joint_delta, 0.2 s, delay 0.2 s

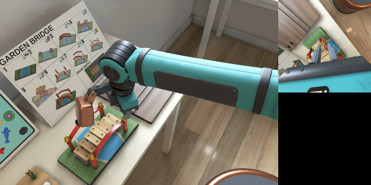R joints 7 -3 104 0 79 -53, 623 -65 149, 0 0 -100, -72 69 0, 23. Camera 427 311 786, 22 -58 -79, -94 -35 -1

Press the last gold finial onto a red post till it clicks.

R500466475500559500537
